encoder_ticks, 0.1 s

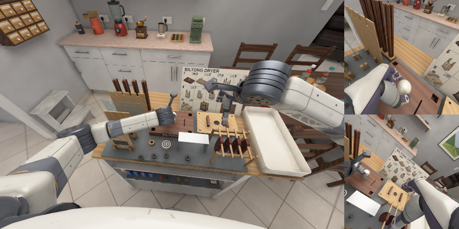R joints 72 45 -60 132 54 -103 73, 467 -141 337, 0 0 -100, 100 0 0, 96, tips 15 -12 123, 21 106 124, 4 106 125, -13 107 122, -28 104 102. L joints 50 26 -74 98 16 -82 144, 604 61 119, 42 -48 -77, -51 -83 24, 23, tips 16 -21 125, 16 -73 125, 6 -45 63, -10 -43 56, -22 -42 50. Torso joints 864. Base. Head 6 50. Camera 126 8 692, 64 7 -76, 11 -99 0
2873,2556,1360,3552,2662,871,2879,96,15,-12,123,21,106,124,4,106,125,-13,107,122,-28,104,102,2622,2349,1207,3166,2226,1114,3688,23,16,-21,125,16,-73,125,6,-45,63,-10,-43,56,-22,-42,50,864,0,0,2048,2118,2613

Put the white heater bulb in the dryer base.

2873,2556,1360,3552,2662,871,2879,96,15,-12,123,21,106,124,4,106,125,-13,107,122,-28,104,102,2623,2352,1207,3167,2228,1118,3684,8,17,-35,122,17,-60,122,6,-44,63,-10,-43,56,-22,-42,50,864,0,0,2048,2118,2613
